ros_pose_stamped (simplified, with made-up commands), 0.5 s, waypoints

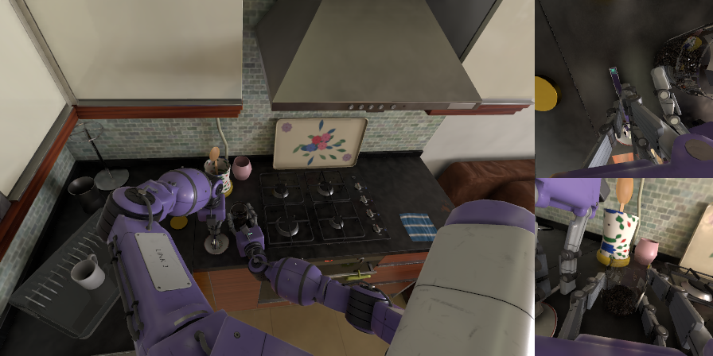R 643 206 40, 93 32 -20, 33 -95 1, 68. L 587 299 28, -5 0 -100, 9 -100 0, 7. Camera 67 178 931, 66 -7 -75, -2 -100 8
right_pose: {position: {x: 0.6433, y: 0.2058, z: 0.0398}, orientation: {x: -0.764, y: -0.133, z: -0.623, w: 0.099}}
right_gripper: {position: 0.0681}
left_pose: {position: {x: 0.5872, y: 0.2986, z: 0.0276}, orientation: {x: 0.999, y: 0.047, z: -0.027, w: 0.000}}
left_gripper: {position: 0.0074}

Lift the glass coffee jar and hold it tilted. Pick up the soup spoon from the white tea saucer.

right_pose: {position: {x: 0.6444, y: 0.2109, z: 0.0438}, orientation: {x: -0.763, y: -0.150, z: -0.622, w: 0.093}}
right_gripper: {position: 0.0589}
left_pose: {position: {x: 0.5885, y: 0.2996, z: 0.0258}, orientation: {x: 0.999, y: 0.044, z: -0.028, w: 0.003}}
left_gripper: {position: 0.0225}
